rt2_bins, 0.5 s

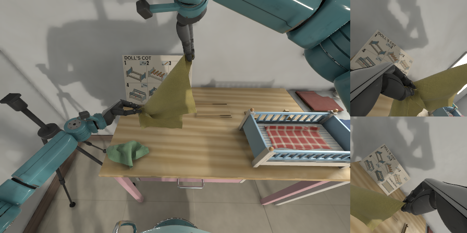R 530 -41 1234, 0 -18 -98, 100 -1 1, 0, tips 16 41 125, 21 51 126, 6 46 125. L 521 147 1017, 0 -100 -9, -100 0 1, 0, tips 12 -42 124, 21 -49 125, 3 -50 128. Base. Head 0 49. Camera 127 0 1419, 66 0 -75, 0 -100 0

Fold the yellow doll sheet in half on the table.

0 128 129 130 126 129 127 254 128 128 128 128 128 128 128 128 128 128 127 126 126 128 128 255 128 128 128 128 128 128 128 128 128 128 128 128 128 128
